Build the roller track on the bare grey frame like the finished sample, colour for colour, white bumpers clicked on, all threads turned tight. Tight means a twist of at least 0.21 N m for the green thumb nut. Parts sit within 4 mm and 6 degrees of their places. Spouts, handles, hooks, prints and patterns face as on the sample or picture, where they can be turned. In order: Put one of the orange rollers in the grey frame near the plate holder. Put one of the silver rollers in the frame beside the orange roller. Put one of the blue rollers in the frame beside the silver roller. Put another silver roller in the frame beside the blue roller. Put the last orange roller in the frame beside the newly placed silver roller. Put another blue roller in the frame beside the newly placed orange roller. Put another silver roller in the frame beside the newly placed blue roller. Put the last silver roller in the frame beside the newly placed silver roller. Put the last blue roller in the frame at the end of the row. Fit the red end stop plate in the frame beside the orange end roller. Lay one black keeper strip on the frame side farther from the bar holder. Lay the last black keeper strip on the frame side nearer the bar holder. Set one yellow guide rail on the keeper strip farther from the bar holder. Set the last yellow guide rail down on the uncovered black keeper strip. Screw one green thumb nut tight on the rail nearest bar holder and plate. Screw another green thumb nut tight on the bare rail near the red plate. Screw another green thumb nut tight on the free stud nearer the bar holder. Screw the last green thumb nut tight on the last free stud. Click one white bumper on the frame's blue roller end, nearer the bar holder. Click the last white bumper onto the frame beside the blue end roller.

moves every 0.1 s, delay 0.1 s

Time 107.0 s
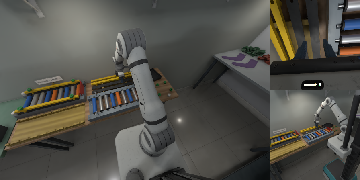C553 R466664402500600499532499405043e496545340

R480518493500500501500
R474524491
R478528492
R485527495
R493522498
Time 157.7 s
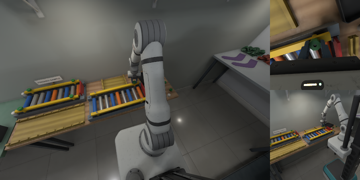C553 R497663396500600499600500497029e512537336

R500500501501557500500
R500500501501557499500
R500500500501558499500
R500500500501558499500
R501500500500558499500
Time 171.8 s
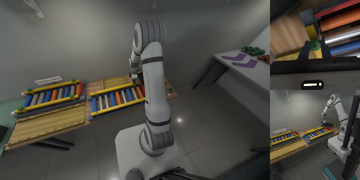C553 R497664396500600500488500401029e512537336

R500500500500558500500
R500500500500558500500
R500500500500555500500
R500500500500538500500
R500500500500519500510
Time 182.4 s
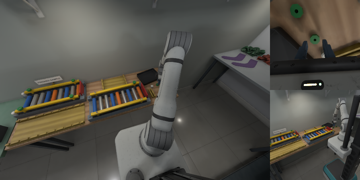C553 R558678408500600500493500400040e545551349

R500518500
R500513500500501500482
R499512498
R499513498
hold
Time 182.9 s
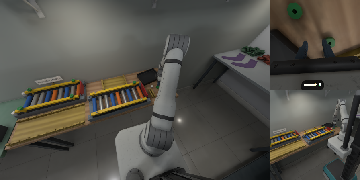C553 R558683409499600499492499400031e545554352

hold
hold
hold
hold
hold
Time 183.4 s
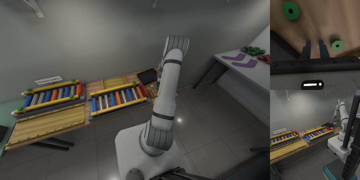C553 R558686408499600499492499400022e545555352

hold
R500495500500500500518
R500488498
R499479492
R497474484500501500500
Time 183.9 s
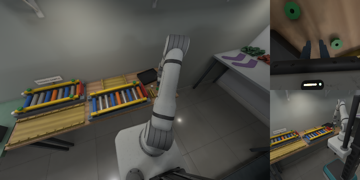C553 R558682408499600499492499400030e545551350

R496479475500503500500
R495489469500504500500
R496496473
R497498483
R499500493500501500500
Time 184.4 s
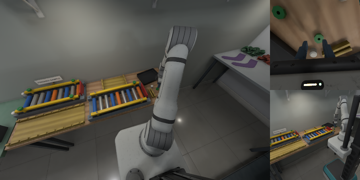C553 R556675395499600500488500401040e543542341

hold
R500500499
hold
R500500500
R500505500
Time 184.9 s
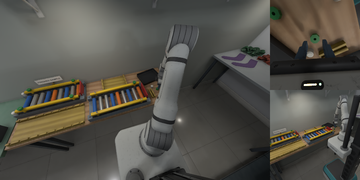C553 R556675394499600500487500401040e543542341

R500510500499500499500
R499517500
R499521501
R500519500
R500513500500499500482
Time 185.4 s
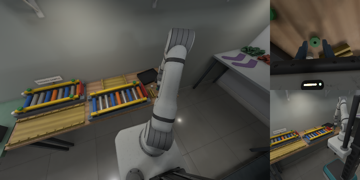C553 R556683394500600499487499401040e544547346

R500507500
R500503500500500500500
hold
hold
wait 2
R500494499500500500490
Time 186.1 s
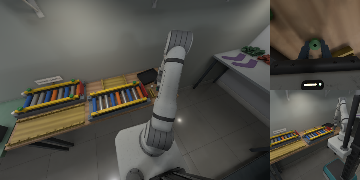C553 R556685394500600499488499401029e544548347

R500485499
R500470500
R500458500
R496450496500498500500
R491449491500495500500
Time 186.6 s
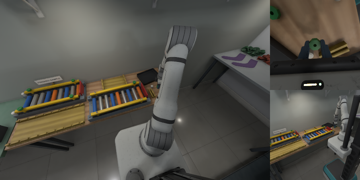C553 R555672394500600499488499401029e542538337

R481456481500491500500
R471468471500486500500
R464482464499483500500
R461493461499481501500
R460499460499480501500
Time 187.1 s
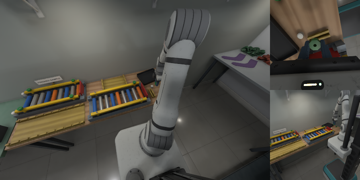C553 R544655382501600500507500400029e534527322

R460500459500480501500
R459500459500481500500
R460500460500481500500
R463502463499482501500
R467505467499484501500
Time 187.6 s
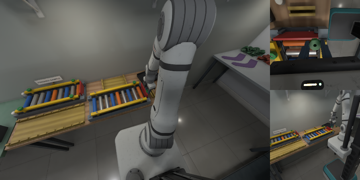C553 R522655359501600500545499411029e524519306

R477507477500489501500
R486507488500490501500
R495505495500474501500
R498502498500455500500
R500500500500445500500
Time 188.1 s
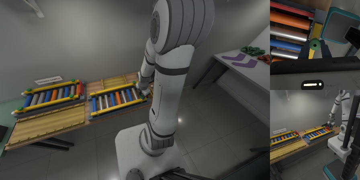C553 R513658350500600500574500433029e521519304

R500500501500443500500
R501500501500443500500
R500500500500443499500
R500499499500442499500
R500500500500444500500
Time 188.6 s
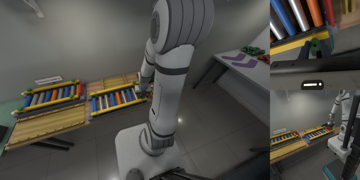C553 R513658350500600499596500529029e521519305

R500500500500454500500
R500500500500466500500
R500500500500481500500
hold
R500500500500499500500
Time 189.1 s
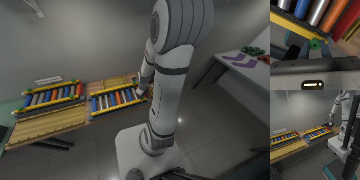C553 R513658350500600499560500580029e521519305

hold
hold
R501502500
R501504500
R500506500
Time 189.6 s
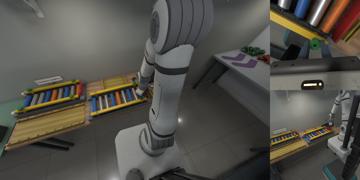C553 R513658350500600499560500580029e521519306

R500507500
R500507499
R500506500
R500506500
R500505500
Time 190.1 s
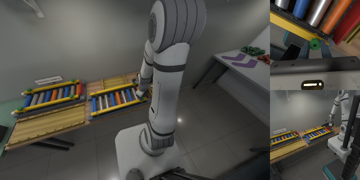C553 R513662350500600499560500580029e520521310

R500503500
hold
hold
R500501500500522500500
R500501500500544500500
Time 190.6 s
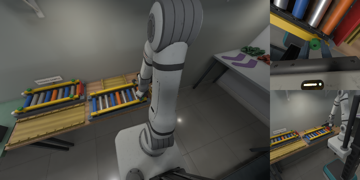C553 R513663350500600500562500578029e520521310

R500501500500555500500
R500501500500556500500
R501501500500556500500
R501501500500556500500
R501501500500556500500
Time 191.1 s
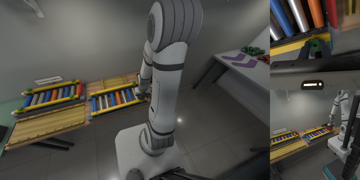C553 R513663350500600499600500492029e520521310

R501501500500556500500
R501501500500557500500
R501501500500557500500
R501501500500556500500
R501501500500556500500
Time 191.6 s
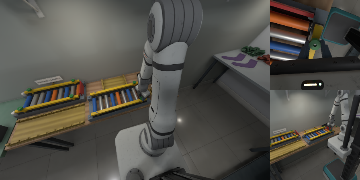C553 R513663350500600499546499411029e520521310

R501501500500556500500
R501501500500556500500
R501501500500556500500
R501501500500557500500
R501500500500557500500
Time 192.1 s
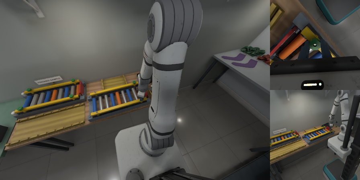C553 R513663350500600499459499409029e520521310

R501500500500553500500
R501500499500536500500
R501500499500519500510
R501500499500507500508
hold
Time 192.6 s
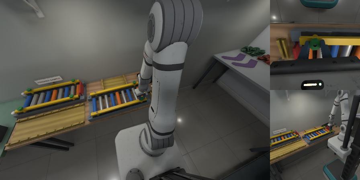C553 R513663350500600499408499462032e520521310

hold
R500500501500496500500
R500500501500477500500
R500500500500456500500
R500500500500445500500
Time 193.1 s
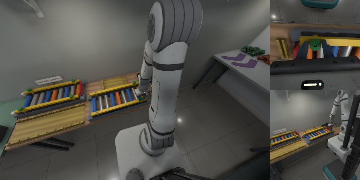C553 R513663350500600499418499443037e520521311

R500500500500443500500
R500500500500442500500
R500500500500442500500
R500500500500442500500
R500500500500443500500
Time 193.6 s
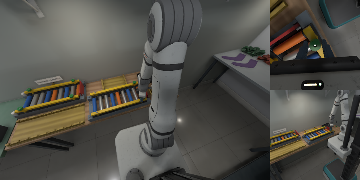C553 R513663350500600499508499400037e520521311

R500500500500443500500
R500499500500442500500
R500499500500442500500
R500500500500442500500
R500500500500443500500
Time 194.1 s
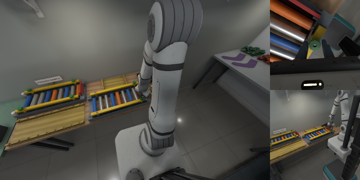C553 R513663350500600500590500457037e520521311

R500500500499443500500
R500500499499442500500
R500500500500442500500
R500500500500442500500
R500500500500442500500
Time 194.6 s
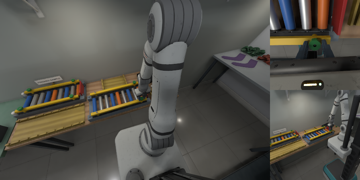C553 R513663350500600499582500557037e520521311

R500500500500443500500
R500500500500443500500
R500499500500442500500
R500500500500442500500
R500500500500443500500
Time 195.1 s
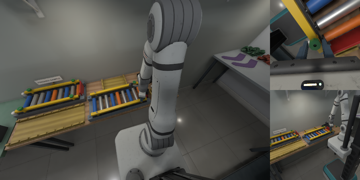C553 R513663350500600499492501600037e520521311

R500500500500443500500
R500499500500442500500
R500500500500445500485
R500500500500462500500
R500500500500481500500
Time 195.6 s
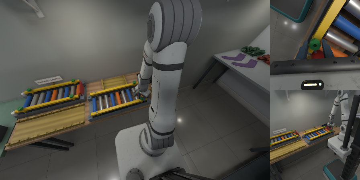C553 R513663350500600499416501554037e520521311

hold
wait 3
R501500499500500500490
hold
hold
R501500499500523500500
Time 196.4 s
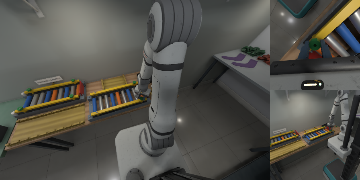C553 R513663350500600499408501539029e520521311

R500500499500546500500
R500500499500557500500
R500500500500558500500
R500500500500558500500
R500500500500558500500
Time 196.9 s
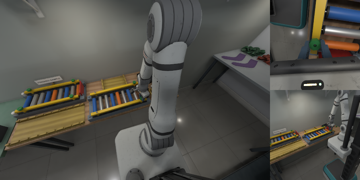C553 R513663350500600499467501594029e520521311

R500500500500558500500
R500500500500558500500
R500500500500558500500
R500500500500557500500
R500500500500557500500
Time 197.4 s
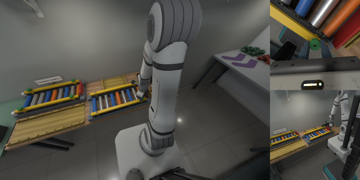C553 R513663350500600499566501575029e520521311

R500500500500558500500
R501500500500558499500
R501500500500558499500
R501500500500558499500
R501500500500557499500
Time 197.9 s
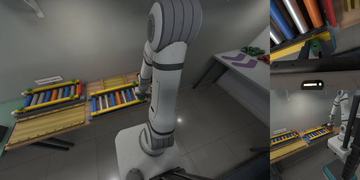C553 R513663350500600499598500481029e520521311

R501500500500557499500
R501500500500557499500
R501500500500558499500
R501500500500558500500
R501500500500558500500
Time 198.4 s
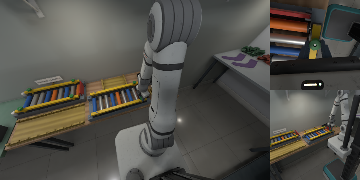C553 R513663350500600500533500406029e520521311

R501500500499557499500
R501500500499557500500
R501500500500558500500
R501500500499558500500
R501500499499554500500
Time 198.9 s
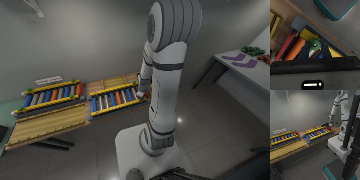C553 R513663350500600500435500424029e520521311

R501500499500537500500
R501500499499518500510
R501500499499506500508
R501500499500502500500
hold
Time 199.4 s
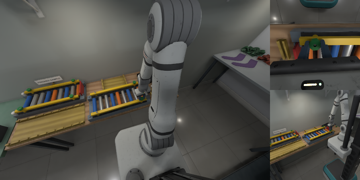C553 R513663350500600499408500461036e520521311

R500499500500496500500
R500499500500476500500
R500500500500455500500
R500500500500445500500
R500500500499443500500
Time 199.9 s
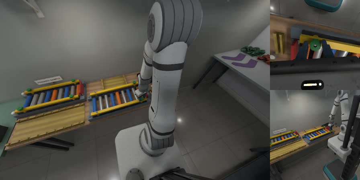C553 R513663350500600500432500427037e520521311

R500500500500442500500
R500500500500442500500
R500500500500443500500
R500500500500443500500
R500500500500442500500
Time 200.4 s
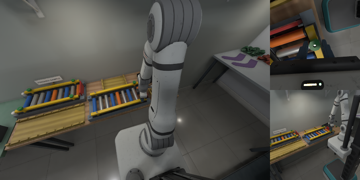C553 R513663350500600499529499404037e520521311

R500499500500442500500
R500499500499442500500
R500500500499443500500
R500500500500443500500
R500500500500442500500
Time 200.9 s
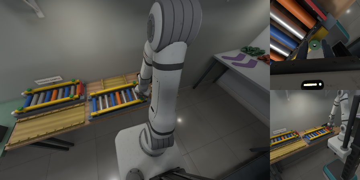C553 R513663350500600499597500477037e520521311

R500500500500442500500
R500500500500442500500
R500500500500443500500
R500500500500443500500
R500500500500442500500
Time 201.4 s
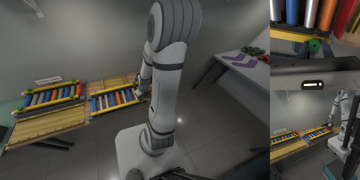C553 R513663350500600499569500573037e520521311

R500500500500442500500
R500499500500442500500
R500499500500443500500
R500500500500443500500
R500500500500442500500
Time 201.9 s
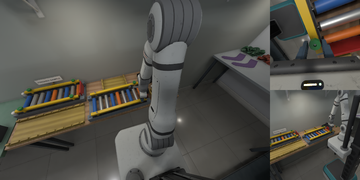C553 R513663350500600499471501596037e520521311

R500500500500442500500
R500500500500446500485
R500500500500463500500
R500500500500482500500
R500500500500494500500
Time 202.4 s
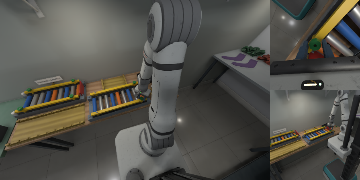C553 R513663350500600499409500541031e520521311

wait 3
R501500499500500500490
hold
hold
R501500499500523500500
R501500499500546500500
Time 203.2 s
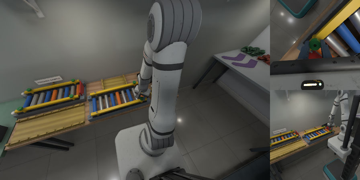C553 R513663350500600499413500549029e520521311

R500500499500557500500
R500500500500558500500
R500500500500559500500
R500500500500559500500
R500500500500558500500
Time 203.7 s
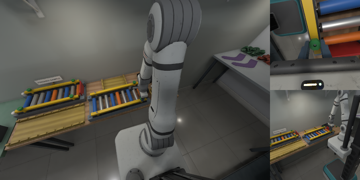C553 R513663350500600499498501600029e520521311

R500500500500557500500
R500500500500557500500
R500500500500558500500
R500500500500558500500
R500500500500558500500
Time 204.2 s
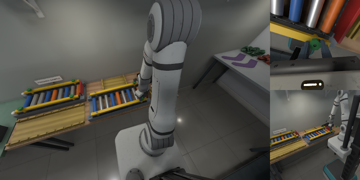C553 R513663350500600499586501552029e520521311

R501500500500558500500
R501500500500558500500
R501500500500558499500
R501500500500557499500
R501500500500557500500
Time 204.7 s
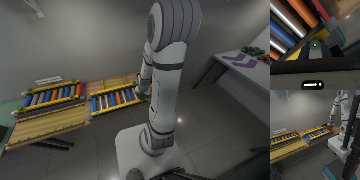C553 R513663350500600499588500452029e520521311

R501500500500558500500
R501500500500558499500
R501500500500557499500
R501500500500557500500
R501500500500558500500
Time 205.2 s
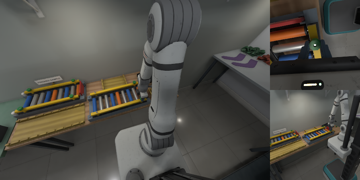C553 R513663350500600500502500400029e520521311

R501500500500558500500
R501500500499558500500
R501500500499557500500
R501500500500554500500
R501500499500538500500
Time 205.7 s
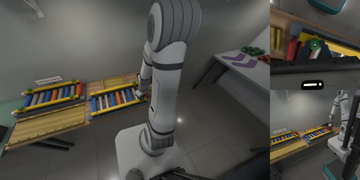C553 R513664350500600500415500447029e520521311

R501500499499519500510
R501500499499506500508
hold
R500500500500500500500
R500500500500496500500
